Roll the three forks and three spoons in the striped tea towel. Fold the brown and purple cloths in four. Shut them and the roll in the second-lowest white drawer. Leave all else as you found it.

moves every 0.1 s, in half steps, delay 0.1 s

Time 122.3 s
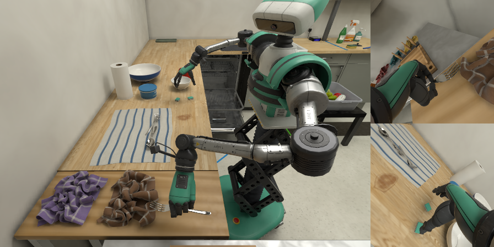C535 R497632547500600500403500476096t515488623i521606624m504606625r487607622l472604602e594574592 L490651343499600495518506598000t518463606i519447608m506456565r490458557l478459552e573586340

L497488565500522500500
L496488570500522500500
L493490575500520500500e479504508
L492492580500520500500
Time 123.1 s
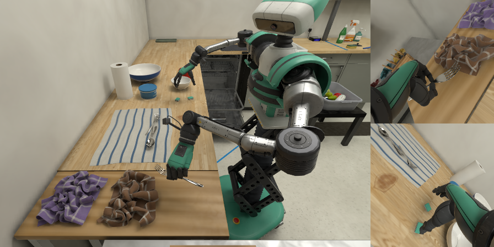C535 R496632547500600500403500476096t515488623i521606624m504606625r487607622l472604602e594574592 L487647374498600495547506588000t518463606i519447608m506456565r490458557l478459552e566589343

L491496590500522500500
L491496590501522501500
L491498587501520501500e460518531
L488498584500520500500e459512533
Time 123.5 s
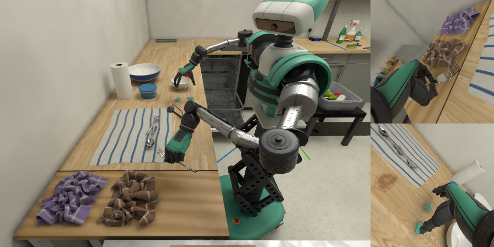C535 R496632547500600500403500476096t515488623i521606624m504606625r487607622l472604602e594574592 L485646393496600496560506580000t518463606i519447608m506456565r490458557l478459552e558594348

L488498581500522500500
L489498577500522500500
L486500574501522499500
L482500573501520499500
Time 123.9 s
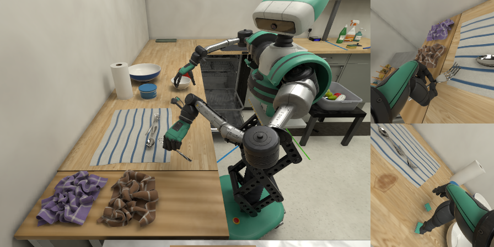C535 R496632547500600500403500476096t515488623i521606624m504606625r487607622l472604602e594574592 L483646410496600496572506570000t518463606i519447608m506456565r490458557l478459552e550597356

L478500572501520499500
L472500572499520499500e461504546
L469500572499522499500e459500547
L465500574500522500500
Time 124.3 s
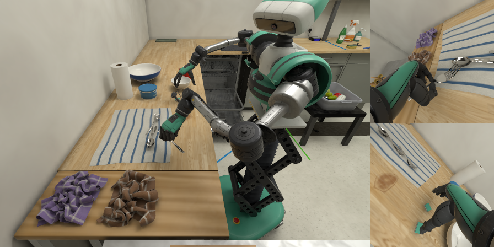C535 R497632547500600500403500476096t515488623i521606624m504606625r487607622l472604602e594574592 L478647425497600496581505558000t518463606i519447608m506456565r490458557l478459552e542600365

L462502574501522499500
L459500571501520499500
L459502571499520499500
L459502571500520500500
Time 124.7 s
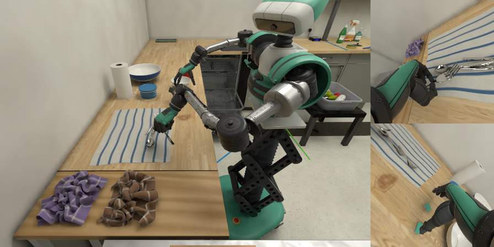C535 R496632547500600500403500476096t515488623i521606624m504606625r487607622l472604602e594574592 L470647440498600496589503545000t518463606i519447608m506456565r490458557l478459552e535600376

L459504571501522499500
L459504568501522499500e477490558
L460504570500522500500e478488559
L465504568500520500500e481492562
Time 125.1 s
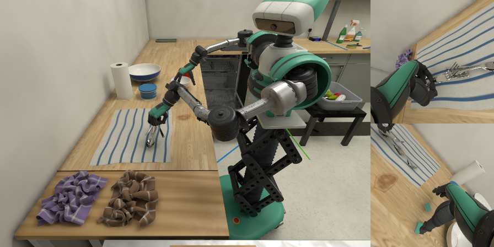C535 R496632547500600500403500476096t515488623i521606624m504606625r487607622l472604602e594574592 L461648455499600496595502531000t518463606i519447608m506456565r490458557l478459552e529600388

L469508566500520500500e487496559
L472506566500522500500e490494556
L477508563501522499500
L483510560501520499500
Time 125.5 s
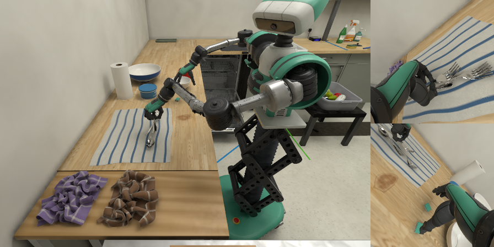C535 R496632547500600500403500476096t515488623i521606624m504606625r487607622l472604602e594574592 L455649469500600495599501516000t518463606i519447608m506456565r490458557l478459552e526598401

L490514558501520499500
L495520555501518501500
L498526544503514500500
L500528530504510501500
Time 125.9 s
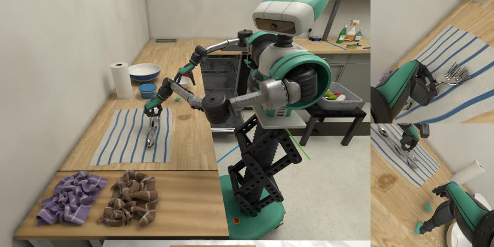C535 R496632547500600500403500476096t515488623i521606624m504606625r487607622l472604602e594574592 L453653481500600495600500502000t518463606i519447608m506456565r490458557l478459552e526598412

L501518514
hold
hold
hold
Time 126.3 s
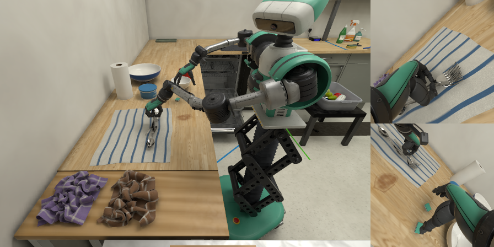C535 R496632547500600500403500476096t515488623i521606624m504606625r487607622l472604602e594574592 L452656484500600497600500499000t518463606i519447608m506456565r490458557l478459552e527600415

L500500500
L500504500499500501500
L503508500
L503510500499500501500
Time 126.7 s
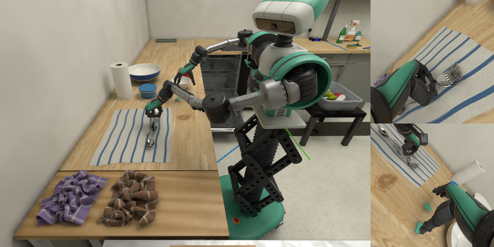C535 R496632547500600500403500476096t515488623i521606624m504606625r487607622l472604602e594574592 L452657484499600496600501499000t518463606i519447608m506456565r490458557l478459552e527600415

L501510499
L501510499499500504500
L501510499
L501512499
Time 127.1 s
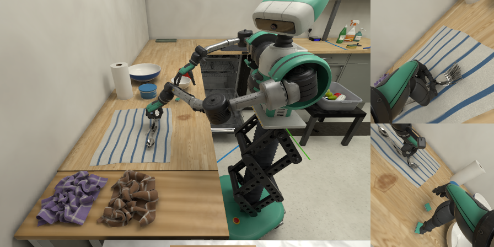C535 R496632547500600500403500476096t515488623i521606624m504606625r487607622l472604602e594574592 L453659484497600496600503499000t518463606i519447608m506456565r490458557l478459552e527601415

L501512499499502501500
L503510500497502503500
L501508499499500504500
hold
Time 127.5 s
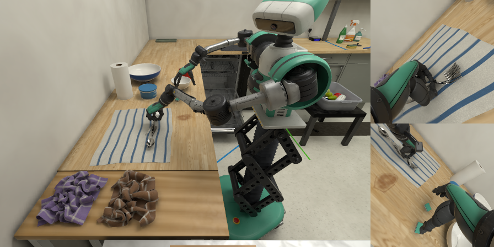C535 R496632547500600500403500476096t515488623i521606624m504606625r487607622l472604602e594574592 L453661484495600495600504498000t518463606i519447608m506456565r490458557l478459552e528602415

hold
hold
hold
hold
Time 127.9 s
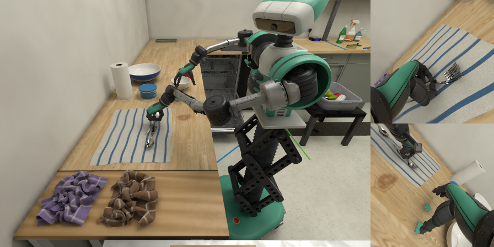C535 R497632547500600500403500476096t515488623i521606624m504606625r487607622l472604602e594574592 L453662484495600495600505498000t518463606i519447608m506456565r490458557l478459552e528602415

hold
Lt500498499i500502499
Lt500499500i500501500
Lt500501500i500499500
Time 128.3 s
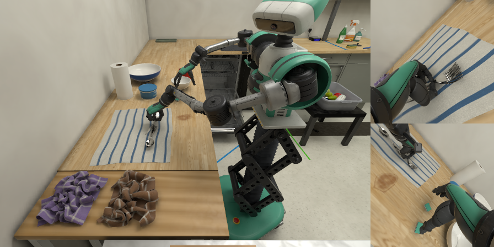C535 R496632547500600500403500476096t515488623i521606624m504606625r487607622l472604602e594574592 L453662484495600495600505498000t517463606i519447608m506456565r490458557l478459552e528602415

Lt500502500i500498500
Lt500503500i500497500
Lt500503500i499497500
Lt500506501i499492499m500502503r500502503l500501502
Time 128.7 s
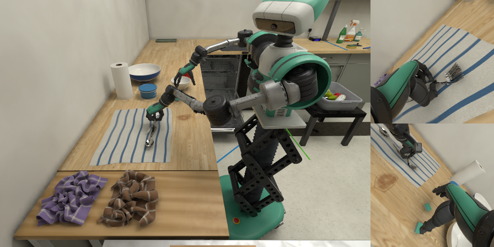C535 R497632547500600500403500476096t515488623i521606624m504606625r487607622l472604602e594574592 L453662484495600495600505498000t517465606i519445608m506456565r490458557l478459552e528602415

Lt500503500m500501506r500502504l501502503
Lm500500505r500503504l501502506
Lm500499506r500500505
Lr500500504l500500503
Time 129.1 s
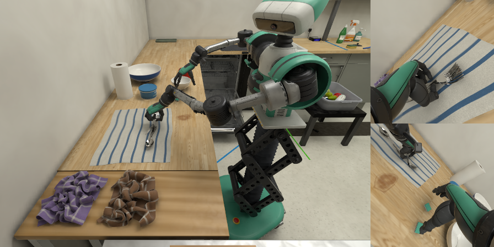C535 R497632547500600500403500476096t515488623i521606624m504606625r487607622l472604602e594574592 L453662484495600495600505498007t517469606i518438607m506456570r490460562l479461557e528602415

Lm500500503r500499503
Lm500500502r500500502l500500501
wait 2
L500486500t500506501i499495500
L500472500t499509500i498489500e493484493
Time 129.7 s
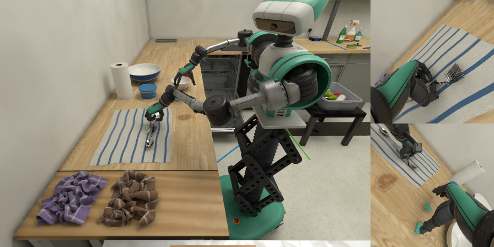C535 R497632547500600500403500476096t515488623i521606624m504606625r487607622l472604602e594574592 L453662484495600495600505498007t517469606i518437607m506456574r490460566l479461560e528602415

L500462500t498515503i498484502
L501464499500500497500t497515509i498483510
L498474490501500493500t497513510i499490509
L498486482504500490500i499494507
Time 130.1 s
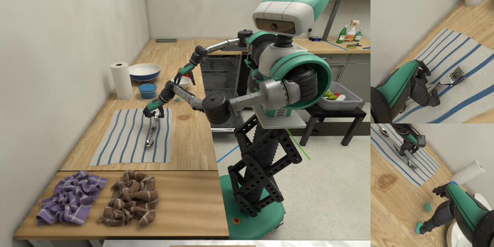C535 R497632547500600500403500476096t515488623i521606624m504606625r487607622l472604602e594574592 L453655484495600495600505498030t516483610i516421611m506456574r490460566l479461560e526599413

L496494466504500487500t500504503i500498502
L494496454504500487500
L490498440504500487500
L493498434504500490500
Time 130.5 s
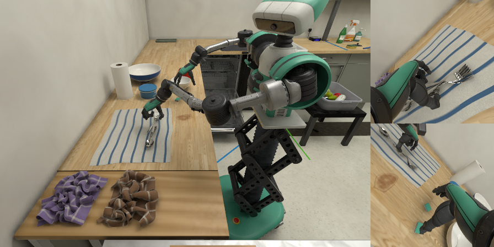C535 R496632547500600500403500476096t515488623i521606624m504606625r487607622l472604602e594574592 L452653477503600497600497499041t514491617i515415618m506456574r490460566l479461560e526598409

L493498439502500491500
L495498452502500491500e501494466
L496498475
hold
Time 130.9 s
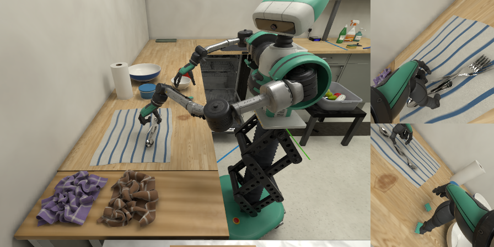C535 R497632547500600500403500476096t515488623i521606624m504606625r487607622l472604602e594574592 L451653465510599499599490498041t515491617i515415618m506456574r490460566l479461560e527598400

hold
hold
hold
L501500499
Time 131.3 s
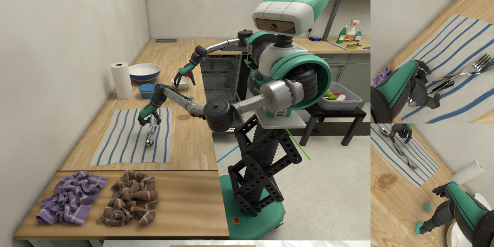C535 R497632547500600500403500476096t515488623i521606624m504606625r487607622l472604602e594574592 L451653465511599500599489498041t515491617i515415618m506456574r490460566l479461560e526598399

hold
hold
hold
L500506500
L500516500
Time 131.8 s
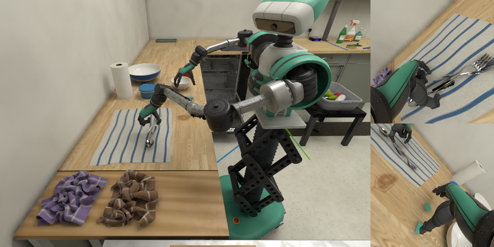C535 R497632547500600500403500476096t515488623i521606624m504606625r487607622l472604602e594574592 L451653464511599500599489498041t515491617i515415618m506456574r490460566l479461560e526598399

L500526500
L500532500
L499528501
L500520500
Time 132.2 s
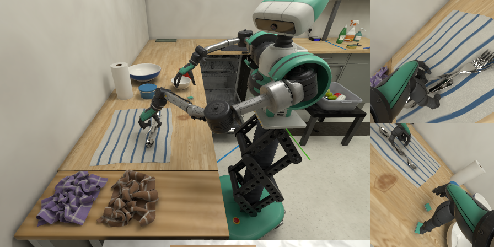C535 R497632547500600500403500476096t515488623i521606624m504606625r487607622l472604602e594574592 L451659464511599499599489498041t515491617i515415618m506456574r490460566l479461560e527600400

L500510500
hold
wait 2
L500502500
hold
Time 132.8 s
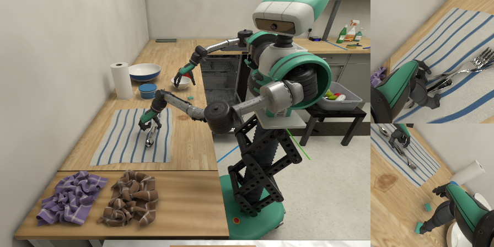C535 R497632547500600500403500476096t515488623i521606624m504606625r487607622l472604602e594574592 L451661464511599500599489498041t515491617i515415618m506456574r490460566l479461560e527601400

L500504500
L500504500
L500504500
L501504499
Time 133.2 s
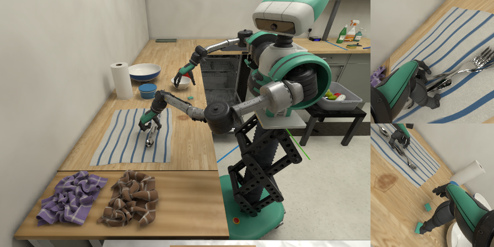C535 R497632547500600500403500476096t515488623i521606624m504606625r487607622l472604602e594574592 L451662465511599500599489498041t515491617i515415618m506456574r490460566l479461560e528601401

L501504499
L500504500
L500504500
L500504500
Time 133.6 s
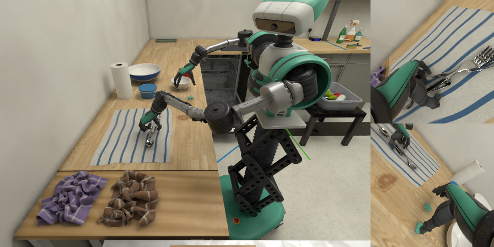C535 R497632547500600500403500476096t515488623i521606624m504606625r487607622l472604602e594574592 L451663465511599500599489498041t515491617i515415618m506456574r490460566l479461560e528602401

L500504500
L500504500
L500506500
L500498500
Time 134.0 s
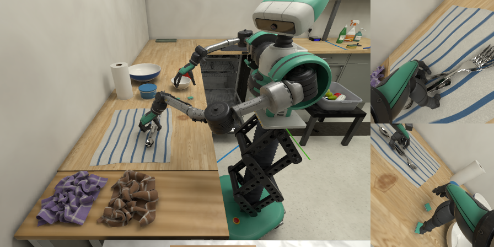C535 R497632547500600500403500476096t515488623i521606624m504606625r487607622l472604602e594574592 L451663464511599500599489498041t515491617i515415618m506456574r490460566l479461560e528602401

hold
hold
hold
hold
hold
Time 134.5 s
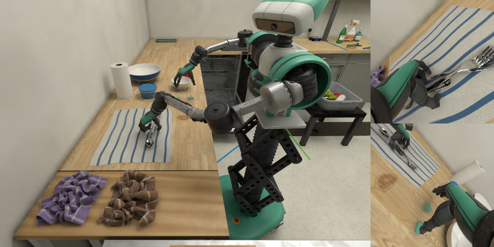C535 R497632547500600500403500476096t515488623i521606624m504606625r487607622l472604602e594574592 L451663465511599500599489498041t515491617i515415618m506456574r490460566l479461560e528602401

hold
L501498499
hold
L500498500
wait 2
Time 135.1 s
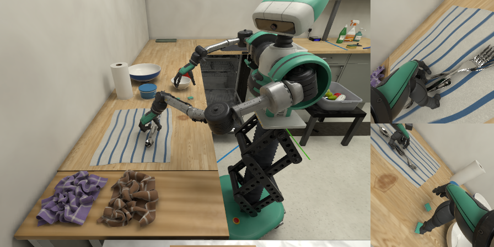C535 R496632547500600500403500476096t515488623i521606624m504606625r487607622l472604602e594574592 L451663464511599500599489498041t515491617i515415618m506456574r490460566l479461560e528602401

hold
L503498500
L506498500
L510500498
L513500498
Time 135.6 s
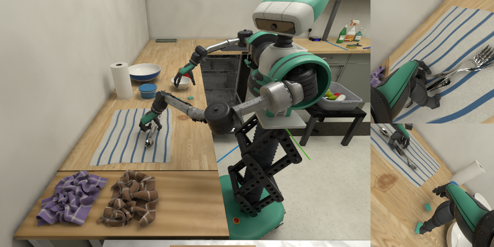C535 R496632547500600500403500476096t515488623i521606624m504606625r487607622l472604602e594574592 L451663465511599500599489498041t515491617i515415618m506456574r490460566l479461560e528602401

L513500498
L511500500
L513500501
L513500501
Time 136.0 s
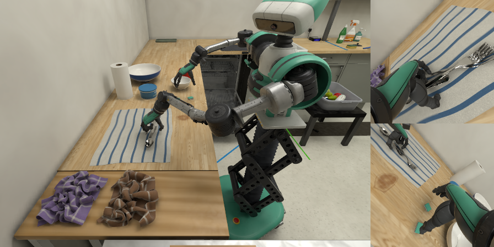C535 R497632547500600500403500476096t515488623i521606624m504606625r487607622l472604602e594574592 L454663464511599500599489498041t515491617i515415618m506456574r490460566l479461560e528603399

L511500500
L508500500
L506500500
hold
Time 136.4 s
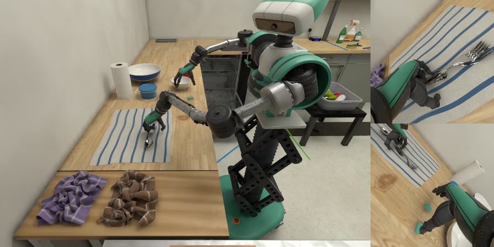C535 R497632547500600500403500476096t515488623i521606624m504606625r487607622l472604602e594574592 L456663465511599500599489498041t515491617i515415618m506456574r490460566l479461560e529603397

hold
hold
L497484500
L493466499
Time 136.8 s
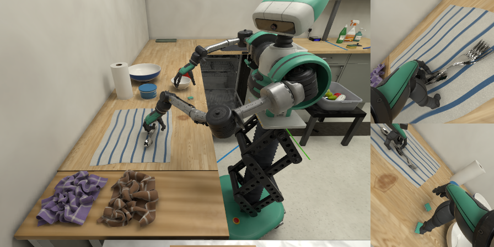C535 R497632547500600500403500476096t515488623i521606624m504606625r487607622l472604602e594574592 L456663464511599500599489498041t515491617i515415618m506456574r490460566l479461560e529603397

L494442495
L500434492
L502450486500500503500
L506480479499500504500
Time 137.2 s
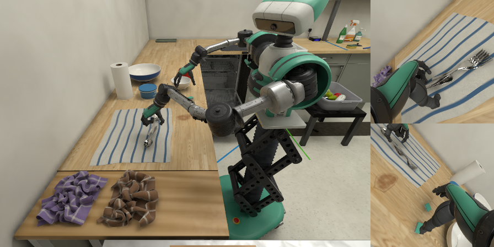C535 R496632547500600500403500476096t515488623i521606624m504606625r487607622l472604602e594574592 L455651463510599500599490498041t515491617i515415618m506456574r490460566l479461560e528600395

L511498467500500506500
L515500457e513498450
L520500445502500504500
L526498437500500506500
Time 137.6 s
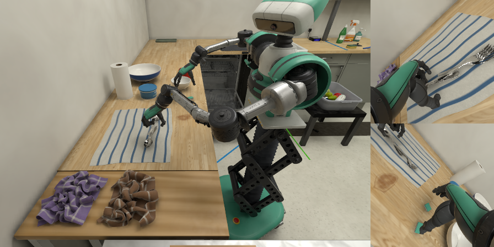C535 R496632547500600500403500476096t515488623i521606624m504606625r487607622l472604602e594574592 L458650456507600500600493498041t515491617i515415618m506456574r490460566l479461560e530600387

L532500426500500506500
L535500418500500506500
L540500409499500504500
L543500403499500504500e559482415
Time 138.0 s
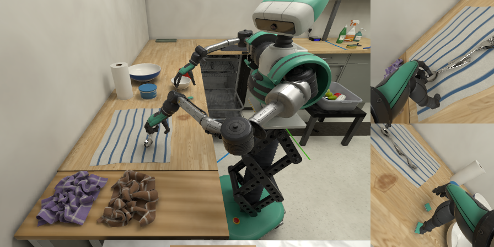C535 R497632547500600500403500476096t515488623i521606624m504606625r487607622l472604602e594574592 L464650440502600500600498498041t515491617i515415618m506456574r490460566l479461560e537600372

L537500415500500503500
L528500437
L517500467500500500500
L505500488
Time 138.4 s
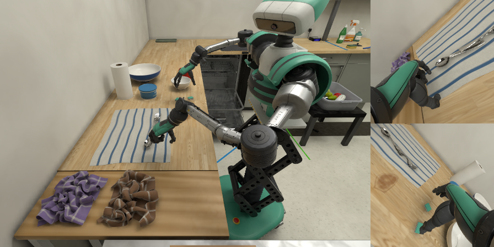C535 R497632547500600500403500476096t515488623i521606624m504606625r487607622l472604602e594574592 L471650424500600500600500499041t515491617i515415618m506456574r490460566l479461560e548597357

hold
hold
hold
Lt501502501i500497502m500500504r500500501
Lt501508505i502490506m499495522r500502512l501501504
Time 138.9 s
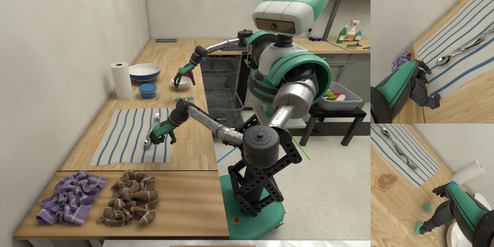C535 R496632547500600500403500476096t515488623i521606624m504606625r487607622l472604602e594574592 L471651424500600500600500499041t515491617i515415618m506456574r490460566l479461560e550596356

Lt502515507i504486507m498472544r498488541l501499526
Lt499517504i505485504m497449544r497461553l497476546
Lt500511501i504493501m497448527r496435541l492441539
Lt499506499i502495499m501468509r499451517l492440518
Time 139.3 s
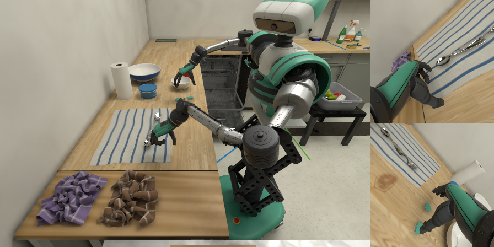C535 R497632547500600500403500476096t515488623i521606624m504606625r487607622l472604602e594574592 L471651424500600500600500499076t516506624i519399625m503432618r488450606l479460587e550596356

Lm501482500r501475501l496458497
Lr501488498l500486495
Ll500494497
hold
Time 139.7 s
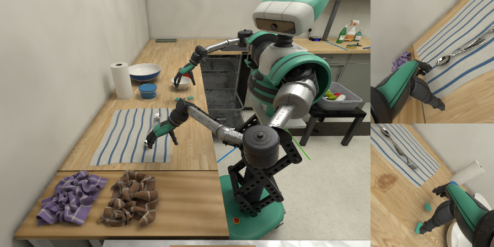C535 R497632547500600500403500476096t515488623i521606624m504606625r487607622l472604602e594574592 L471650424500600500600500499096t515512623i521394624m504396626r488399623l472399604e550596356

Lr500498499
Ll500499499
hold
hold
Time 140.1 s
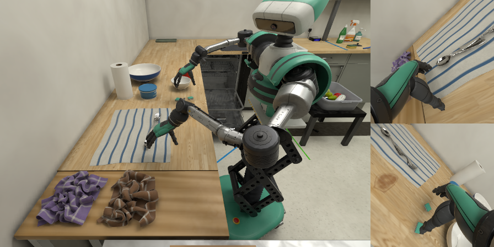C535 R497632547500600500403500476096t515488623i521606624m504606625r487607622l472604602e594574592 L471650424500600500600500499096t515512623i521394624m504394625r488393621l472397603e550596356

hold
R500500497497500500500
R498498490493504499500
R499496480486508498500
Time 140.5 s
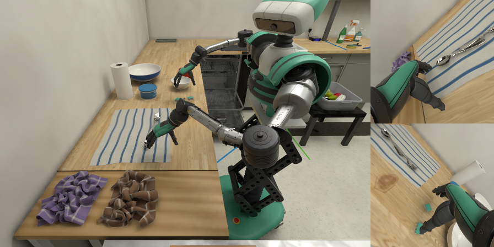C535 R496632546500600499403500476096t515488623i521606624m504606625r487607622l472604602e594574592 L471650424500600500600500499096t515512623i521394624m504394625r488393621l472399604e550596356

R497494468477510498500
R494492456469514496500
R492488447460518493500
R492482438451524491500
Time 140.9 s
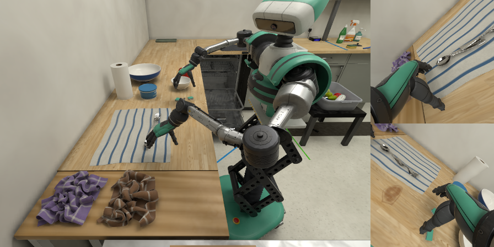C535 R495631538502598481401499485096t515488623i521606624m504606625r487607622l472604602e593574592 L471650424500600500600500499096t515512623i521394624m504394625r488393621l472399604e550596356

R490476431444528490500
R487468426436532484500
R484460423430534479500
R481452426422538472500
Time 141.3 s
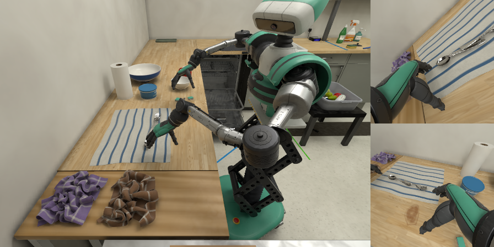C535 R493625522502581441400506505096t515488623i521606624m504606625r487607622l472604602e590575592 L471650424500600500600500499096t515512623i521394624m504394625r488393621l472399604e550596356

R479444429415540468500
R472438436411544461500
R467434445406546454500
R461434459400546449500
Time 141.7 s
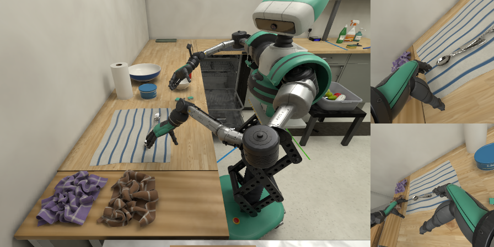C535 R487611506493532406410539520096t515488623i521606624m504606625r487607622l472604602e585576591 L471650424500600500600500499096t515512623i521394624m504394625r488393621l472399604e550596356

R458438472396546442500
R450444487393546437500
R446456499391546432500
R444472514388546430500
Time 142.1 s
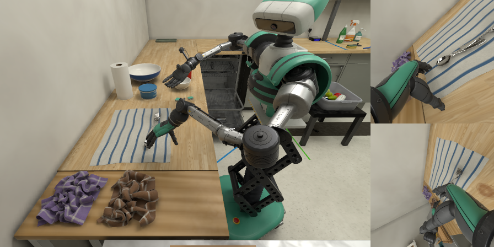C535 R477596501461469414441580498096t515488623i521606624m504606625r487607622l472604602e580578590 L471650424500600500600500499096t515512623i521394624m504394625r488393621l472399604e550596356

R444488525385546427500e476524491
R447504531382546427500e474522490
R453520533382544427500e473520488
R460540534382546427500e475522488
